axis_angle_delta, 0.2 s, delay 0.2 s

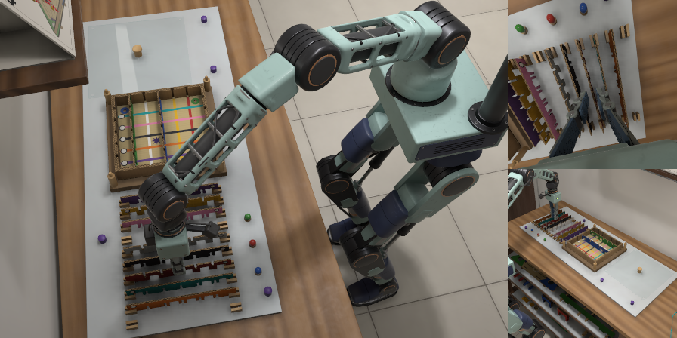R 644 248 73, 1 -1 -100, 4 100 -1, 20. Base. Camera 602 793 1231, -12 -54 -83, -97 22 0

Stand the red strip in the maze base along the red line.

position: 0.2 -0.1 -2.3; rotation: 0.69 0.44 -0.57 0.7
base: 0.0 0.0 0.0
